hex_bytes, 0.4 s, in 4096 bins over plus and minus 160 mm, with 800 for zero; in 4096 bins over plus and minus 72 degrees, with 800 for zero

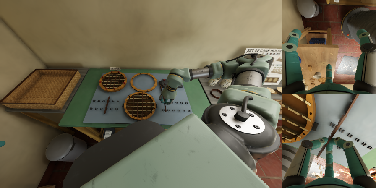R 174 571 362, -3 100 0, 100 3 -2, 1, tips 0 -12 146, 6 4 145, -5 4 146. L -516 328 11, 0 100 0, 86 0 51, 142, tips 0 82 147, 71 -41 147, -71 -41 147. Base. Head -30 53. Camera 645, 0 80 60, 100 0 0

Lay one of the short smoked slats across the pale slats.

7FE4D289F82980B800FEC8008008008008008008008008007FD7F6803800800800000800800800800800800800800800800800800800800
